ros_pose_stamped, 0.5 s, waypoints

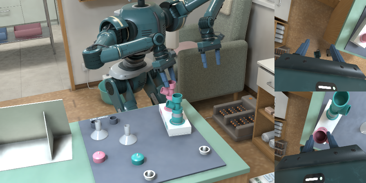R 405 -185 964, 36 4 -93, 11 -99 0, 43. L 419 109 965, 28 -9 -95, -31 -95 0, 69. Base. Camera 1396 -1237 1673, -68 58 -46, 67 74 -6
right_pose: {position: {x: 0.4045, y: -0.1849, z: 0.9639}, orientation: {x: -0.981, y: -0.053, z: -0.184, w: 0.008}}
right_gripper: {position: 0.0426}
left_pose: {position: {x: 0.4190, y: 0.1091, z: 0.9645}, orientation: {x: 0.977, y: -0.153, z: 0.149, w: 0.025}}
left_gripper: {position: 0.0689}
base: {forward: 0.0000, left: 0.0000, turn_left: 0.000}

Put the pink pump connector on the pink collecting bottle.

right_pose: {position: {x: 0.4049, y: -0.1852, z: 0.9616}, orientation: {x: -0.982, y: -0.052, z: -0.182, w: 0.012}}
right_gripper: {position: 0.0595}
left_pose: {position: {x: 0.4190, y: 0.1090, z: 0.9645}, orientation: {x: 0.977, y: -0.153, z: 0.149, w: 0.025}}
base: {forward: -0.0001, left: 0.0001, turn_left: 0.000}
